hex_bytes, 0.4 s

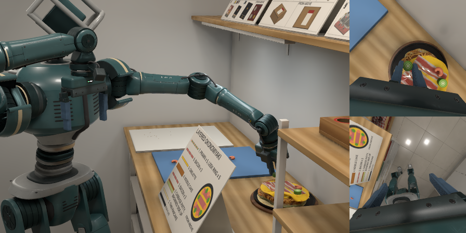R -231 314 1147, 0 100 0, -63 0 -78, 110. L 369 619 1551, 26 93 25, 66 1 -75, 24. Base. Camera 711, 0 25 97, 100 0 0

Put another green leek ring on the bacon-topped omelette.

80080080080080080000075787D8CD80D7FF7FCAF2800800800
